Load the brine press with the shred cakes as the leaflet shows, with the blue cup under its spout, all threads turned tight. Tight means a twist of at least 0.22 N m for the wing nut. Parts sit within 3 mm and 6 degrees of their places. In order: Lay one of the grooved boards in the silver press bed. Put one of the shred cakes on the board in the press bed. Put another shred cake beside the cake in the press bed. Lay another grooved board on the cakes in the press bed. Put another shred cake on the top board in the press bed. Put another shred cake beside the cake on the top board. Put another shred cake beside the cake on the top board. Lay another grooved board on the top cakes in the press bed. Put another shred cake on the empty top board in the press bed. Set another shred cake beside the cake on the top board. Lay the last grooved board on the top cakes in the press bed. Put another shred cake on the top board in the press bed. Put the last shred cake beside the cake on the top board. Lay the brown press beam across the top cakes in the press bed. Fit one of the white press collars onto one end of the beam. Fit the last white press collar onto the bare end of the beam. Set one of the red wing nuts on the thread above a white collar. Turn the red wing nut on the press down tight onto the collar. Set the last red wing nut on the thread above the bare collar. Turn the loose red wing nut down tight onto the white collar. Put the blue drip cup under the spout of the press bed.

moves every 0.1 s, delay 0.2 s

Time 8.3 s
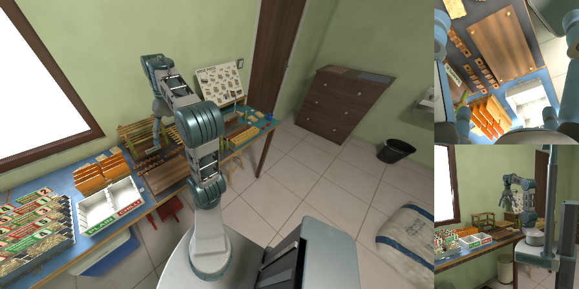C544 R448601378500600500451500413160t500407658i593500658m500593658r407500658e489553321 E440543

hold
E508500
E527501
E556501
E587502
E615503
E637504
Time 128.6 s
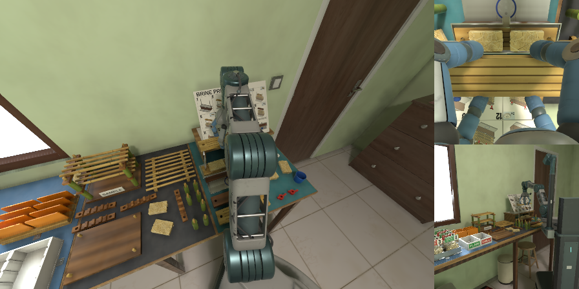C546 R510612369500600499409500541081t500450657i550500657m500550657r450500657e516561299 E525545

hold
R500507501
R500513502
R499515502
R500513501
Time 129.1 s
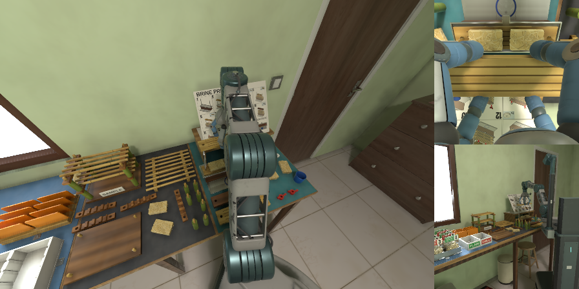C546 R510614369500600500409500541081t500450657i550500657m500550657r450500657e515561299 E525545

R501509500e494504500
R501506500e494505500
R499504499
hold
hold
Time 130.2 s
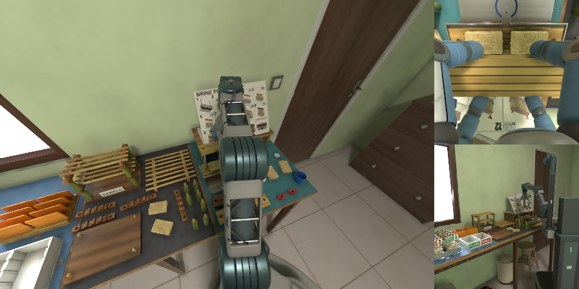C546 R510620370500600500409500541081t500450657i550500657m500550657r450500657e512564299 E525545

R501529499
R501531500
R500531500
R500530499
R501529499
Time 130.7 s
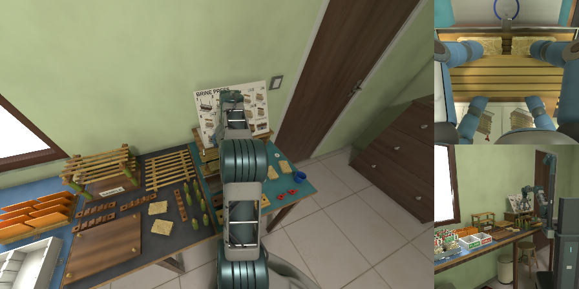C546 R510635370500600499409500541081t500450657i550500657m500550657r450500657e513565298 E525545

R500527500
R500524500
R500517500
R500510499
R500506500t500514497i477500494m500478494r522500494
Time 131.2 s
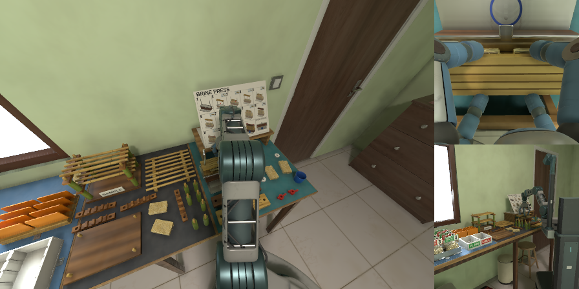C546 R510650370500600499409500541076t500452656i548500657m500547657r452500657e512567300 E525545

R500506500
hold
hold
Rt500507499i488500498m500489498r511500498
Rt500499500i501500500m500501500r501500500
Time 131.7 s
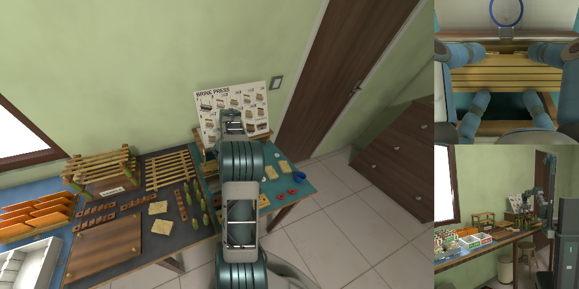C546 R510650370500600501409499541074t500453656i547500657m500546657r454500657e512567300 E525545

Rt500498500i502500500m500502500r498500500
Rt500496500i504500500m500505500r495500500
Rt500492500i508500500m500511500r489500500
Rt500491501i508500500m500513501r487500501
Rt500491501i508500500m500512501r488500501
Rt500497501i504500501m500505501r495500501
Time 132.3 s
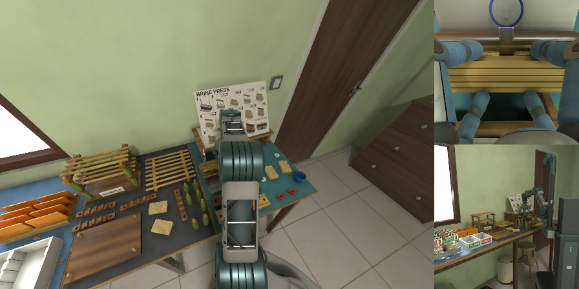C546 R510651370500600500409500541087t500446656i554500657m500553656r447500657e512567300 E525545

Rt500501501i500500501m500500501r500500501
Rm500498500r502500500
Ri498500500
hold
Rm500499500r501500500
R501494500
R501484499
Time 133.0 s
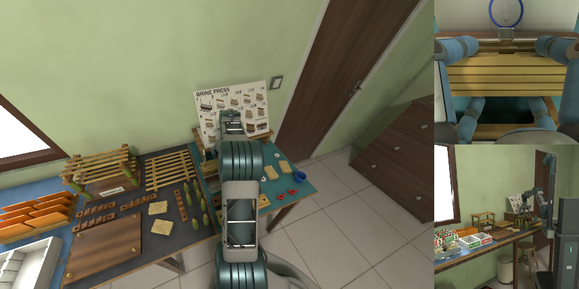C546 R510652370500600499409500541096t500443658i557500658m500558657r442500657e512567300 E525545

R504474489
R509467475
R515464462
R519467455
R522469454
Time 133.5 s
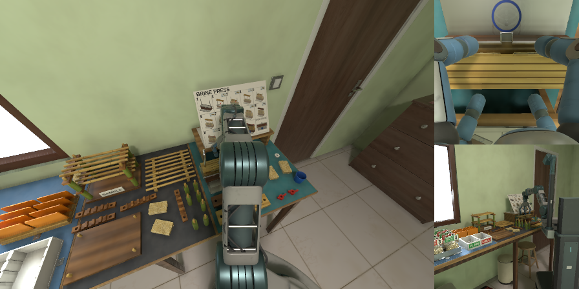C546 R514638360500600500409500541095t500443658i557500658m500557657r443500658e513560289 E525545

R525469455
R528468459
R530468462
R527473470
R520481479
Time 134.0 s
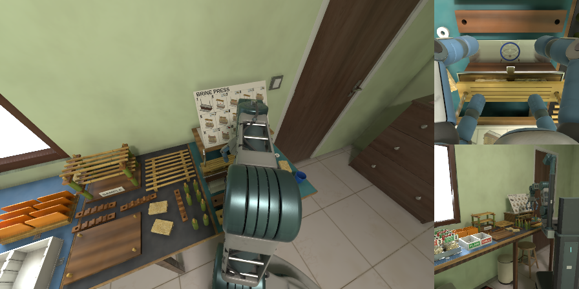C546 R528621338500600501409500541095t500443658i557500658m500557657r443500658e514553267 E525545

R512489488
R505495495
hold
hold
hold
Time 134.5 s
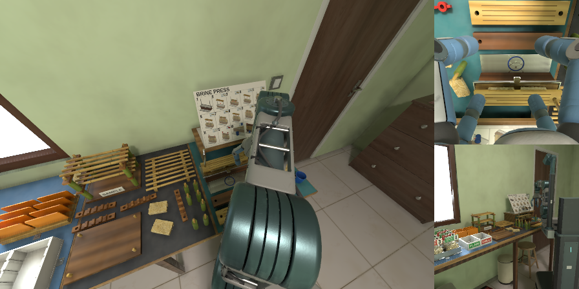C546 R534615331500600500409500541095t500443658i557500658m500557657r443500658e514552262 E525545

hold
hold
B496500496
B489500489
B480500480
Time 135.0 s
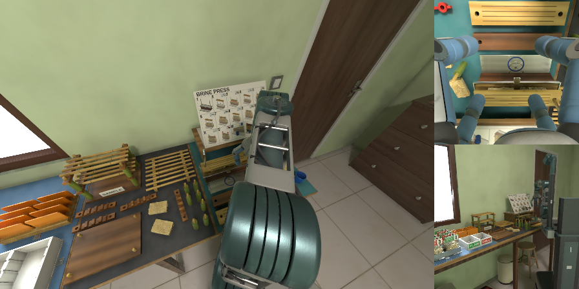C546 R533615331500600499409500541095t500443658i557500658m500557657r443500658e514552262 E525545

B472501473
R501499499 B465501465
B458502460
B452502454
B447503449
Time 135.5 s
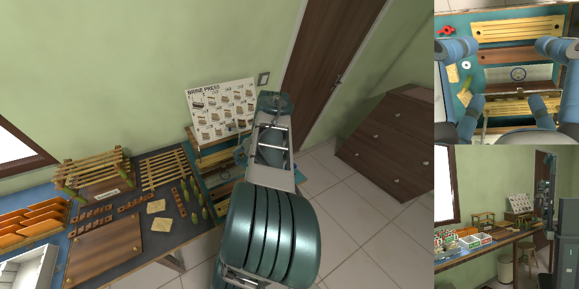C546 R534615331500600499409500541095t500443658i557500658m500557657r443500658e514552264 E525545

R500500500 B442503445
B437503442
B434504439
B433504435
B432504434
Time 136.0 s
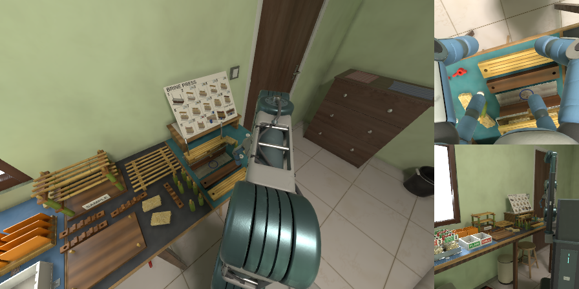C546 R534615332500600499409500541095t500443658i557500658m500557657r443500658e514552263 E525545

B431504435
B431505435
B433504437
B436504441
B440504443
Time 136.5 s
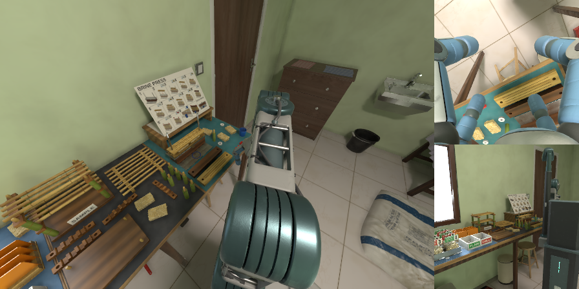C546 R534615332500600499409500541095t500443658i557500658m500557657r443500658e514552263 E525545

B444503446
B449503453
B455502459
B461502464
R500500501 B468502471
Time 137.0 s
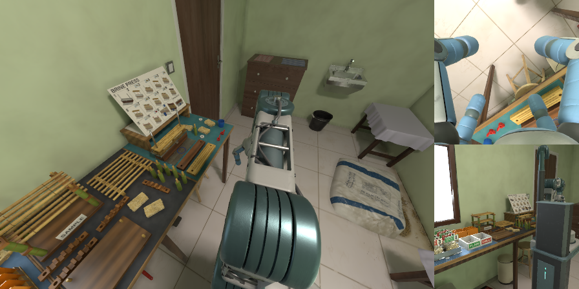C546 R534615332500600500409500541095t500443658i557500658m500557657r443500658e515552264 E525545

B476501478
B485501488
R499501501 B493501493
B496501498
B491501505
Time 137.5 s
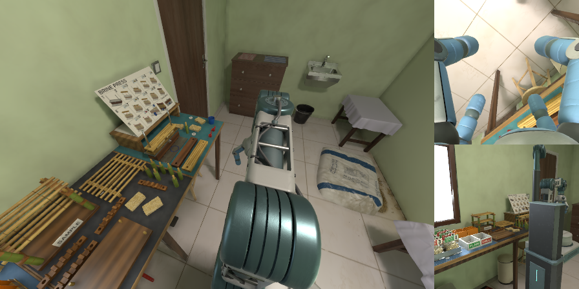C546 R534615332500600500409500541095t500443658i557500658m500557657r443500658e514552263 E525545

R500500499 B482501514
B472500524
R499499498 B464500535
B457499542
R499499499 B450498548
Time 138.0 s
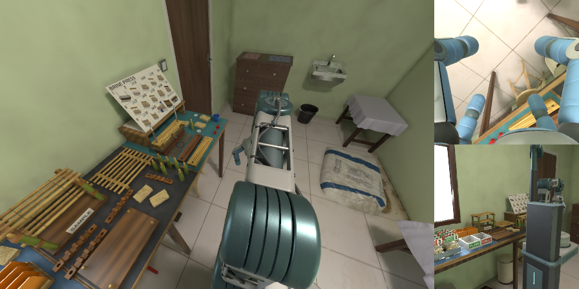C546 R533615331500600499409500541095t500443658i557500658m500557657r443500658e516552265 E525545

B444497553
B439496556
B435496558
B433495557
B432495557
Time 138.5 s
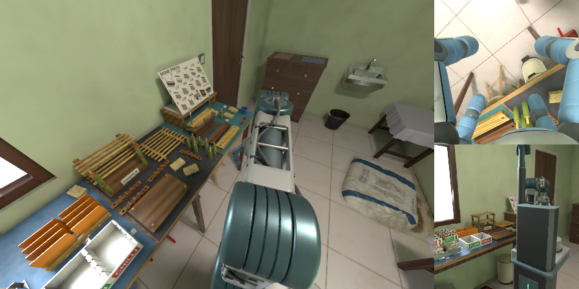C546 R533615331500600499409500541095t500443658i557500658m500557657r443500658e514552262 E525545

B432495556
B433495553
B436496551
B440496546
B446496542
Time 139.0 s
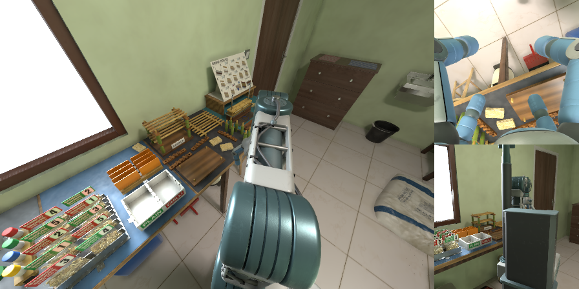C546 R533615332500600499409500541095t500443658i557500658m500557657r443500658e514552263 E525545

B452497537
B458498529
R502500501 B466498523
B475498519
R502501502 B484498511
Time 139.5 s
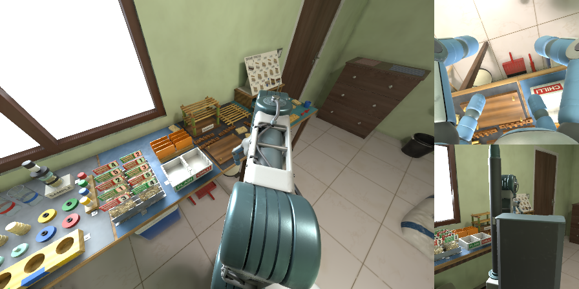C546 R533615332500600500409500541095t500443658i557500658m500557657r443500658e514552263 E525545

B493499504
B501499504
B508499512
R500500500 B514499524
B520499537
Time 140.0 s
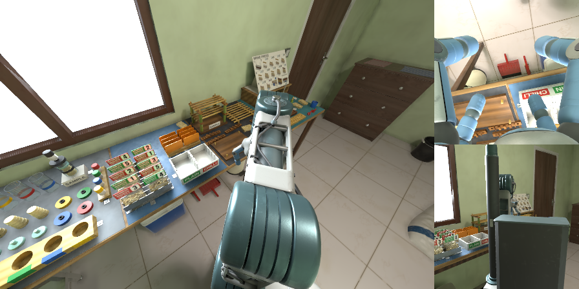C546 R534615332500600500409500541095t500443658i557500658m500557657r443500658e514552262 E525545

R499500500 B526500547
B531501556
B536502564
B540502570
B544503574
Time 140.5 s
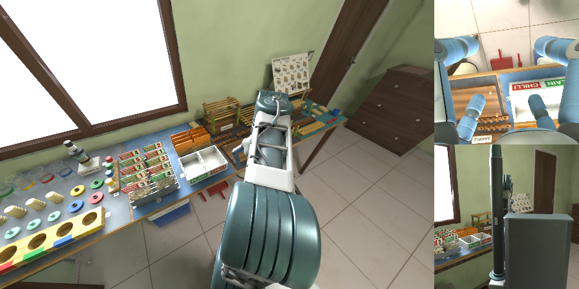C546 R533615332500600500409500541095t500443658i557500658m500557657r443500658e514552261 E525545

B548504579
R499500500 B551504583
B552505584
B553505585
B554506585
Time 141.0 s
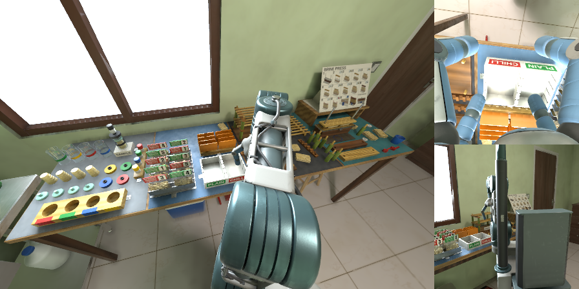C546 R533615332500600499409500541095t500443658i557500658m500557657r443500658e514552261 E525545

B554506582
B552506579
B550505573
B548505569
B545504564
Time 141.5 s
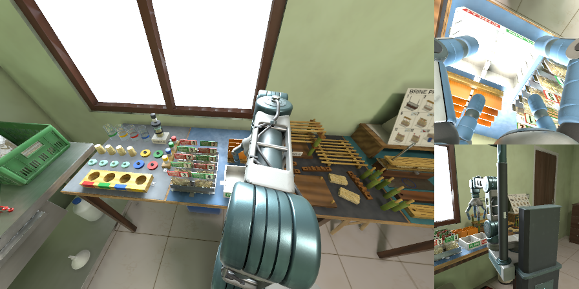C546 R533615332500600499409500541095t500443658i557500658m500557657r443500658e514552262 E525545

B541504558
R500499500 B536503550
B531503543
B526503535
R501500499 B520502527
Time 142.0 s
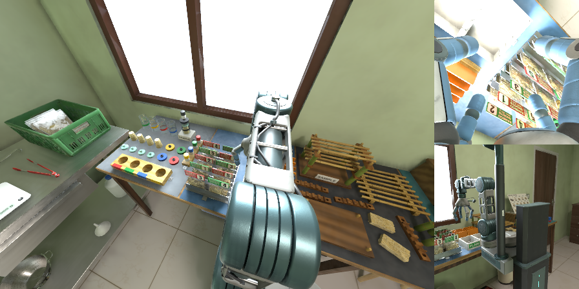C546 R533615332500600499409500541095t500443658i557500658m500557657r443500658e514552262 E525545

B514502517
B508502510
R501500499
hold
hold
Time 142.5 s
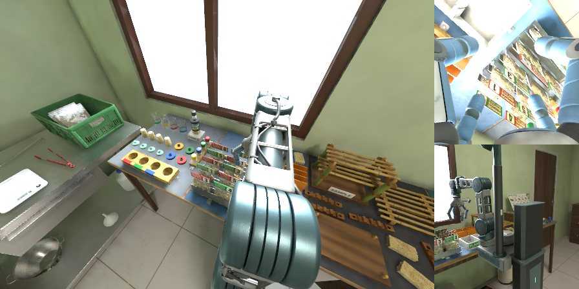C546 R534615332500600499409500541095t500443658i557500658m500557657r443500658e514552262 E525545

hold
R508504506500502500500t500504500i496500500m500496500r504500500 B500500500
R518508513500505500500t500504499i494500499m500494499r506500499
R530515523500508500500t500514498i479500497m500479497r521500497
R538519529500511500500t500505499i492500499m500492499r508500499
